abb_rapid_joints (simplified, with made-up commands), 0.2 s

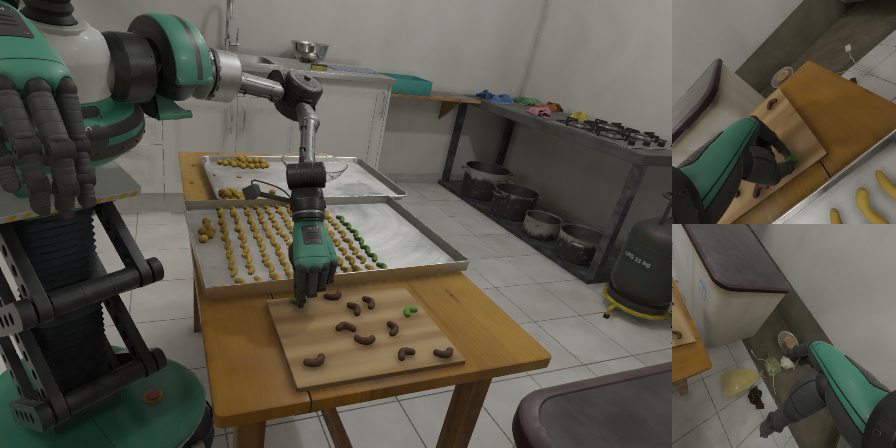R joints 96 52 -50 122 69 -105 58, 488 -168 337, 0 0 -100, 100 0 0, 96, tips 15 -12 123, 21 106 124, 4 106 125, -13 107 122, -28 104 102. L joints 64 78 -73 124 59 -40 18, 464 219 26, 0 1 -100, -82 57 0, 0, tips 15 -37 125, 16 -58 126, 7 -44 71, -10 -40 62, -21 -39 57. Torso joints 161. Base. Camera 903 -307 490, -54 74 -41, 76 63 13
T_ROB_R: MoveAbsJ [96.3,52.1,-49.7,122.1,69.3,-105.2,57.8], v10, fine, tool0;
T_ROB_R: g_MoveTo 96.0;
T_ROB_R: Set_thumb [14.9,-12.0,123.1];
T_ROB_R: Set_index [21.1,105.6,124.2];
T_ROB_R: Set_middle [3.9,106.3,125.3];
T_ROB_R: Set_ring [-12.6,106.7,121.6];
T_ROB_R: Set_little [-28.2,104.4,102.2];
T_ROB_L: MoveAbsJ [63.9,78.1,-73.5,123.8,59.1,-40.4,18.2], v10, fine, tool0;
T_ROB_L: g_MoveTo 0.0;
T_ROB_L: Set_thumb [15.1,-37.4,124.6];
T_ROB_L: Set_index [15.9,-58.0,126.4];
T_ROB_L: Set_middle [6.6,-44.0,70.8];
T_ROB_L: Set_ring [-10.0,-40.2,62.4];
T_ROB_L: Set_little [-21.0,-39.0,56.8];
Set_torso [161.2];
Set_base [0.0,0.0,0.0];

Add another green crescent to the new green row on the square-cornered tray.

T_ROB_R: MoveAbsJ [96.3,52.2,-49.7,122.1,69.4,-105.2,57.8], v10, fine, tool0;
T_ROB_L: MoveAbsJ [65.0,78.9,-72.4,125.1,61.1,-42.3,17.6], v80, fine, tool0;
T_ROB_L: Set_thumb [16.0,-44.6,122.7];
T_ROB_L: Set_index [17.5,-48.2,123.6];
T_ROB_L: Set_middle [6.6,-43.9,67.8];
T_ROB_L: Set_ring [-10.0,-40.3,60.9];
T_ROB_L: Set_little [-20.2,-39.3,55.4];
Set_base [0.0,0.3,0.0];
